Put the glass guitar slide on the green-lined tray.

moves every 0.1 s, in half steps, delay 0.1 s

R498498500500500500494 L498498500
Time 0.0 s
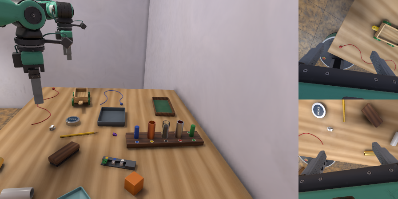C523 R422565385499600500548500412110e360499316 L400563502499600501547501412110e348508579

R510498503500502498500
R530500506500506494492
R556504509503510490500
R578506510503512488494
R596506511503514486500
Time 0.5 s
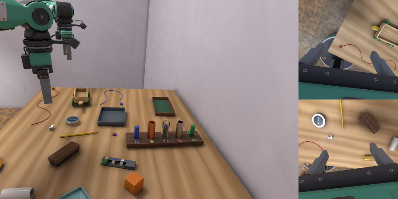C523 R430566386504600501543499410092e364503317 L401563502499600501547501412110e348508579

R605508513503514486494
R611510514503516486500 L496498502
R613510514503516484493
R613508514503516484500
R611506514503514484494
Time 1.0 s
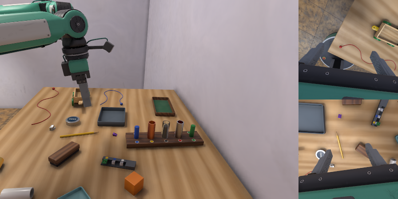C523 R456568389514599503532498405079e382526323 L400563502499600501547501412110e348508579

R613508516503514484500
R615508516503514484494
R613508514501514484500
R612510512501514484494
R608516511503516482500
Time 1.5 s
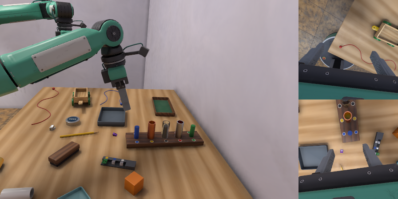C523 R489571393528596503518498402061e399547339 L400563502499600501547501412110e348508579

R600522511503516482494
R586524508501514484500
R568526505501514484500
R548524502503514484500
R530522500503510488500
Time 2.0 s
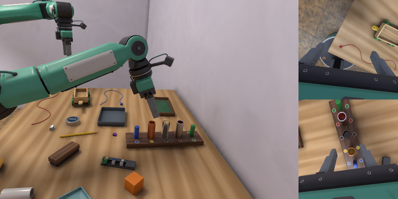C523 R512578395540592501504499400055e409553354 L400563502499600501547501412110e348508579

R516514501500506492500
hold
hold
hold
hold
hold
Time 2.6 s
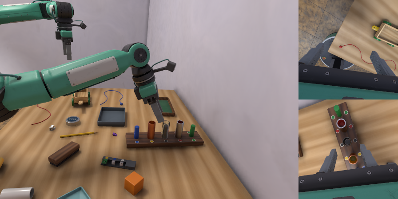C523 R515581395544590500501500400055e410555355 L400563502499600501547501412110e348508579

R496496500
R494494500
hold
R496494502
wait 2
R508512502
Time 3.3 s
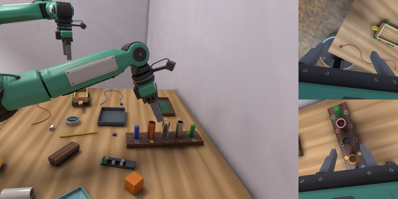C523 R515581395544590500501500400055e410554355 L400563502499600501547501412110e348508579

R518526503
R524540503
R524542501
R520542501
R516536501
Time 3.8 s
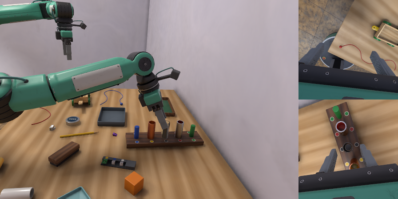C523 R520588396544590500501500400055e411557359 L400563502499600501547501412110e348508579

R512528501
R508520500
hold
R498500500
hold
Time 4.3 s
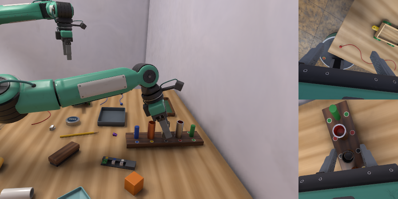C523 R523596396544590500500500400055e413558363 L400563502499600501547501412110e348508579

R498496500500500500497
R498496502
R498496502500500500497
R496498502
R496498500500500500497
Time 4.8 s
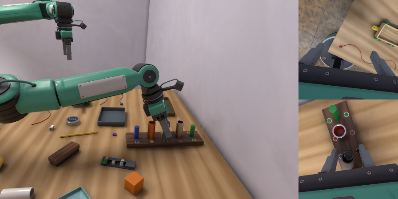C523 R523596396544590500500500400049e413558363 L400563502499600501547501412110e348508579

hold
R498496500500500498497
hold
R496496502500500500497
hold
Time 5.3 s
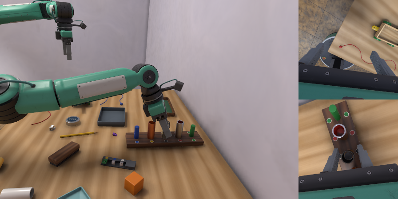C523 R523596396544590500501500400040e412558362 L400563502499600501547501412110e348508579

R498496502500500500497
hold
R498496500500500500497
hold
R496496500500500500497
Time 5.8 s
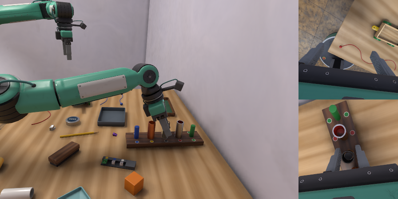C523 R523596396544590500500500400034e413558363 L400563502499600501547501412110e348508579

hold
R496498502500500500497
R498498502
R498496502500500500497
R498496500
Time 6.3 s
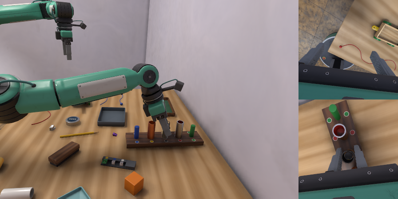C523 R523596396544590500500500400025e413558363 L400563502499600501547501412110e348508579

R496496500500500498497
hold
hold
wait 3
R498480502
R498460502
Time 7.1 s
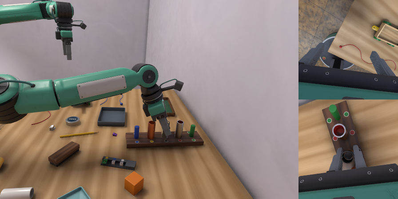C523 R523596396544590501500500400024e412558362 L400563502499600501547501412110e348508579

R498440500
R498434500
R498428500e515482515
R498430504e515482517
R499428522
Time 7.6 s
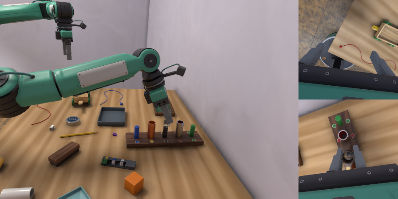C523 R523584396544590500500500400024e414554362 L400563502499600501547501412110e348508579

R500430542
R500450572
R503476594
R505492606
R505496606
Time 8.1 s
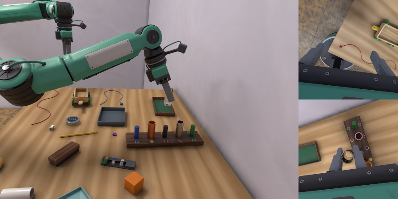C523 R524569409544590501501500400024e420549371 L400563502499600501547501412110e348508579

R503496606500500500500e528498584
R503496606e524500587
R502500608
R503506606
R503518602
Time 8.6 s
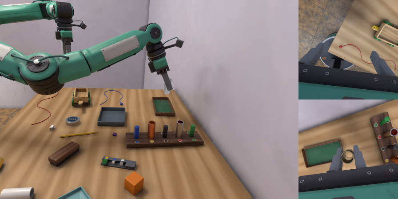C523 R526569437544590500500500400024e425549391 L400563502499600501547501412110e348508579

R501530594e512484573
R500546576
R499556556500500500500
R498562534
R499554518
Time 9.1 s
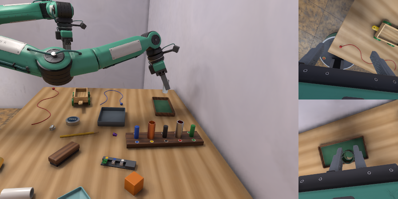C523 R527579459543590500500500400024e427548407 L400563502499600501547501412110e348508579

R498540506
R496528502
R496514502
hold
hold
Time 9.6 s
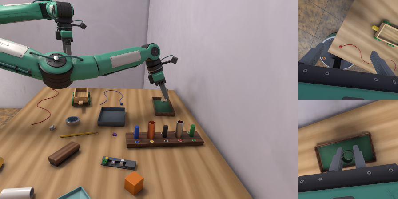C523 R527590461543590500500500400024e426551409 L400563502499600501547501412110e348508579

hold
R496508500
R496522500
R496530500
R496530500
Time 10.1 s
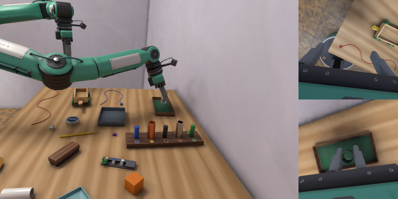C523 R527592461543590500500500400024e426552409 L400563502499600501547501412110e348508579

R496524500
R498520500
R496514500
R496510500
hold
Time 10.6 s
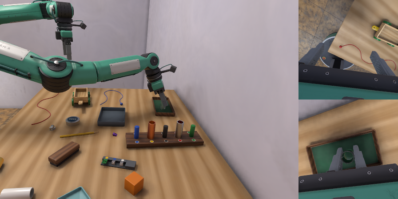C523 R527599461543590500500500400024e425555409 L400563502499600501547501412110e348508579

hold
hold
R498500500498500500525
hold
hold
hold
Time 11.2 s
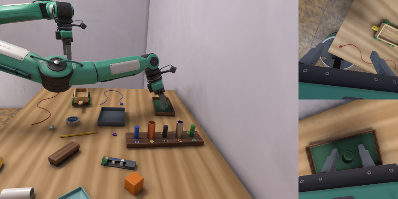C523 R527600461543590500500500400049e425555410 L400563502499600501547501412110e348508579

R492488502
R484474499
R478456501e501500490
R470442500
R466434502500500500520
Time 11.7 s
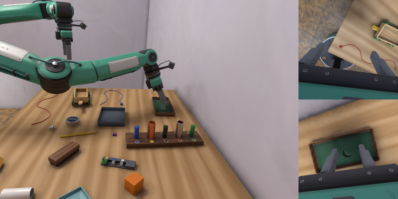C523 R525596461544590500500499400049e425555407 L400563502499600501547501412110e348508579

R466430500
R468434502500500500525
R472442501
R478454501500500500521
R482466501
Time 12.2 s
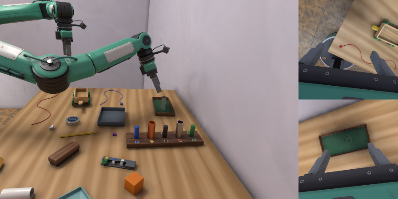C523 R517579461544590500501499400100e426552400 L400563502499600501547501412110e348508579

R486478501
hold
hold
hold
hold
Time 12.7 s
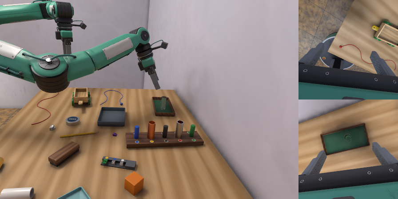C523 R515575461544590500500499400110e426551399 L400563502499600501547501412110e348508579

hold
hold
hold
hold
hold
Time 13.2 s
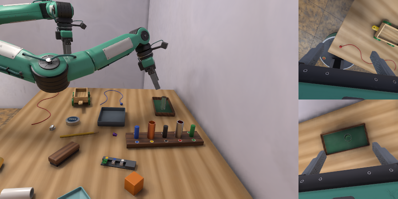C523 R515575461544590500500499400110e426551399 L400563502499600501547501412110e348508579

done
